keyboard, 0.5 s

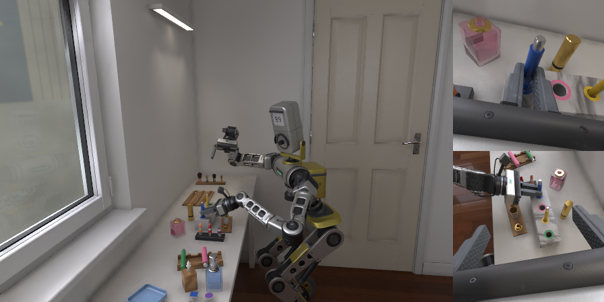R -28 380 1592, -24 57 -79, -97 -14 19, 110. L -128 593 1374, -91 36 22, 23 0 97, 13. Base. Camera 678, -1 21 98, 100 3 0

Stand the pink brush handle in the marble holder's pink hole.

L> r1 z16
